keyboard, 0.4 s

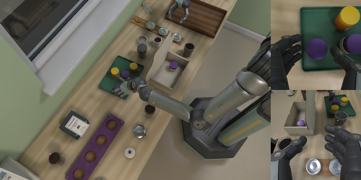R 247 1073 968, -38 50 -78, -90 1 44, 37, tips 0 -29 145, 23 26 146, 0 26 146, -23 26 146. L -97 1217 576, -49 81 32, 54 0 84, 60, tips 0 40 145, 23 -37 146, 0 -38 147, -23 -38 146. Base. Camera 1288, 0 91 42, 100 0 0

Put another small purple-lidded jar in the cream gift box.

L> a4 f21 w2 x1
